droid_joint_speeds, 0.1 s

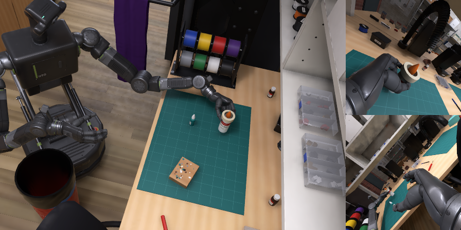R joints 57 19 -31 112 -130 44 -94, 565 48 990, 1 100 -5, 100 -1 6, 88, tips 15 -5 124, 21 98 125, 4 98 125, -12 99 122, -28 99 105. L joints 68 28 35 52 31 -48 33, 739 614 874, 85 -40 -33, -43 -90 0, 26, tips 14 -18 124, 15 -72 125, 6 -45 63, -10 -42 56, -22 -42 51. Torso joints 134. Camera 1301 -210 2030, -47 41 -78, 54 83 11

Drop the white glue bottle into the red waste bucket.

[0.04, -0.20, -0.25, -0.58, 0.09, -0.37, -0.31, 0.08, 0.000, 0.000, 0.000, 0.000, 0.000, 0.000, 0.000, 0.000, 0.000, 0.000, 0.000, 0.000, 0.000, 0.000, 0.000, -0.19, -0.14, -0.06, 0.51, 0.39, -0.63, -0.15, 0.89, 0.000, 0.000, 0.000, 0.000, 0.000, 0.000, 0.000, 0.000, 0.000, 0.000, 0.000, 0.000, 0.000, 0.000, 0.000, 0.000]
